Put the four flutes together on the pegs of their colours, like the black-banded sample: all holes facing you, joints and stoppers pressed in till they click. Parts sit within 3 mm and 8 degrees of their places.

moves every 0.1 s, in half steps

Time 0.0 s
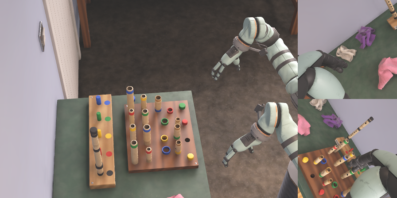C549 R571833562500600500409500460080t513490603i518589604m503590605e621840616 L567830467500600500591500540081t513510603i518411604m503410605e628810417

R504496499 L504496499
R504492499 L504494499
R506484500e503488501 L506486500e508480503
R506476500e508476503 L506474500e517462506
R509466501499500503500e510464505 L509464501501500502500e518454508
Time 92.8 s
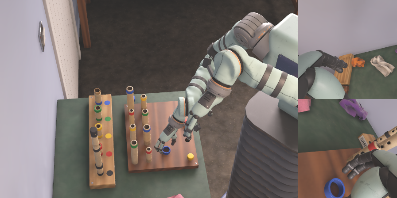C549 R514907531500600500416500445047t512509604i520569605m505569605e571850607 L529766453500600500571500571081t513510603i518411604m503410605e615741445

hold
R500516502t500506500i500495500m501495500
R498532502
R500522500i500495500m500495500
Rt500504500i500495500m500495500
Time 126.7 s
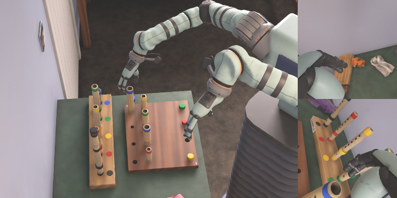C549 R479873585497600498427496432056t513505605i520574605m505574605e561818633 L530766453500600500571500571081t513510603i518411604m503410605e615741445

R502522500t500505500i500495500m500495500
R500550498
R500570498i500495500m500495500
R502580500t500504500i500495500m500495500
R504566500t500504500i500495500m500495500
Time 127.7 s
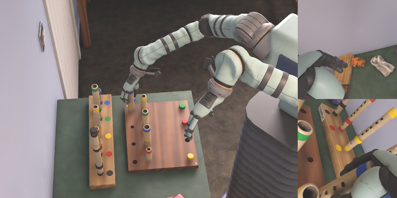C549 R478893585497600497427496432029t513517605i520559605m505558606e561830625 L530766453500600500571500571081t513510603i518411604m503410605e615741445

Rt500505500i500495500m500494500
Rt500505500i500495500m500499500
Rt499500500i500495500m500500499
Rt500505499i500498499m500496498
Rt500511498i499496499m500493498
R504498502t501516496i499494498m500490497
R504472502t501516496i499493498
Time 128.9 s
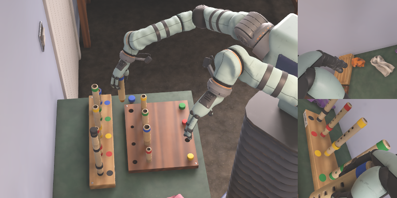C549 R467872589497600498427496432022t513519605i520555605m505555606e552819627 L530766453500600500571500571081t513510603i518411604m503410605e615741445

R406412528
R408418528
R426444523
R448476517502502502500
R474504508
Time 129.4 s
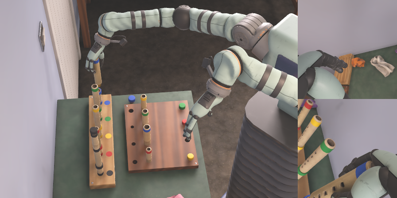C549 R444856595498600497426496433022t513519605i520555605m505555606e534811615 L529766453500600500571500571081t513510603i518411604m503410605e615741445

R496520502
R506522500
R504514500
hold
R504498498
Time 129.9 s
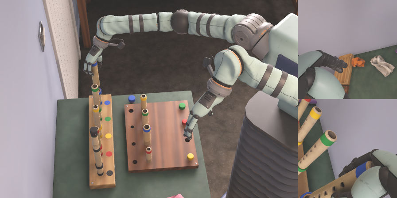C549 R443861596497600498426497433022t513519605i520555605m505555606e532813613 L530766453500600500571500571081t513510603i518411604m503410605e615741445

hold
hold
hold
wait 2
R506496500
hold
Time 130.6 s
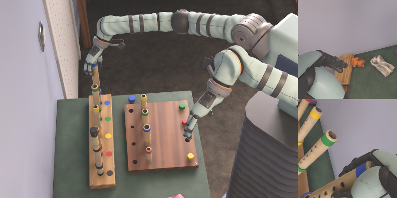C549 R443861595497600498426497433022t513519605i520555605m505555606e533813613 L530766453500600500571500571081t513510603i518411604m503410605e615741445

hold
hold
R504500498496508500500
R504506498496512500500
R504508498498508500500
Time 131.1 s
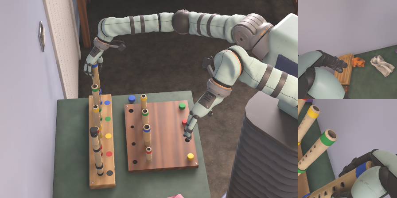C549 R443863595497600496422496437022t513519605i520555605m505555606e534814614 L529766453500600500571500571081t513510603i518411604m503410605e615741445

R504510500
R504512500
R504514500
R504518500
R504522500
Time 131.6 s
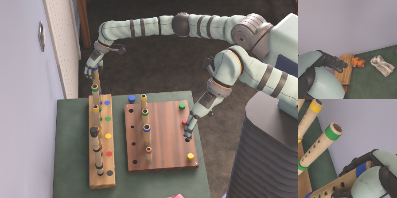C549 R443868595497600496422495438022t513519605i520555605m505555606e534816612 L530766453500600500571500571081t513510603i518411604m503410605e615741445

R502522500
R502520502
R500524504t500517495m500492497
R500520504500500500500
R504508502500494500500
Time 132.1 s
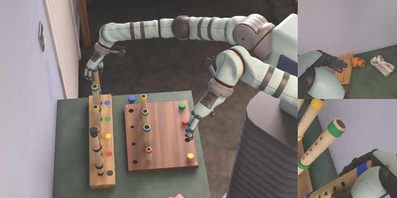C549 R443869595496600496423494437022t513519604i520554605m505554606e532818609 L531765453500600500571500571081t513510603i518411604m503410605e615741445

R506498500500488498500
R504498500500490498500
R504498500
hold
hold
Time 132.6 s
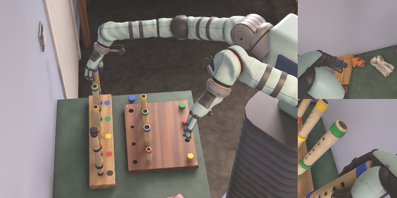C549 R443869595497600496426495433022t513519604i520554605m505555606e532817610 L529766453500600500571500571081t513510603i518411604m503410605e615741445

R506496500t501512497i499495498m500493497
Rt500504499i500498499m500497499
R502496500t500499500i500501500m500501500
Rt500499500i500501500m500501500
Rt500499500i500502500m500502500
